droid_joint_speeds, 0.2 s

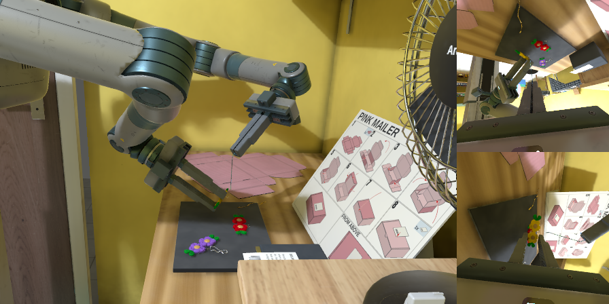R joints 79 -12 -128 108 -154 106 50, 535 99 58, 86 -6 -51, 50 -4 86, 28. L joints 71 40 -78 79 -50 84 90, 573 134 173, -45 -67 -59, 83 -56 0, 2. Torso joints 749. Base. Camera 677 -667 416, -15 94 -30, 98 17 5

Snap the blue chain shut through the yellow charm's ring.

[0.01, 0.00, 0.01, -0.05, 0.00, -0.04, -0.03, 0.78, -0.02, -0.01, 0.00, -0.03, -0.01, 0.00, -0.03, 1.00, 0.000, 0.000, 0.000, 0.00]
